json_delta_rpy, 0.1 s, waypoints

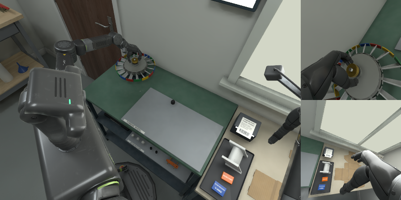R 501 -286 542, 0 0 -100, 100 0 0, 96, tips 15 -12 123, 21 106 124, 4 106 125, -13 107 122, -28 104 102. L 469 599 130, 0 1 -100, -100 7 1, 52, tips 15 -14 124, 24 -80 125, 6 -80 125, -10 -41 60, -22 -40 55. Base. Camera 101 -289 943, 29 52 -80, 87 -50 -1

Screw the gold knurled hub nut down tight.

{"right": {"position": {"x": 0.7, "y": 0.2, "z": -0.4}, "rotation": {"roll": 0.1, "pitch": 0.2, "yaw": 0.0}}, "left": {"position": {"x": 0.6, "y": -2.0, "z": -0.1}, "rotation": {"roll": -0.2, "pitch": 0.0, "yaw": 24.2}, "thumb": {"thumb_x": 0.1, "thumb_y": 0.5, "thumb_z": 0.0}, "index": {"index_x": -0.4, "index_y": -0.5, "index_z": 0.0}, "middle": {"middle_x": 0.0, "middle_y": -0.4, "middle_z": 0.0}, "ring": {"ring_x": 0.0, "ring_y": 2.0, "ring_z": 3.9}, "little": {"little_x": 0.6, "little_y": 1.0, "little_z": 3.5}}, "base": {"forward": 0.3, "left": 0.0, "turn_left": 0.0}}
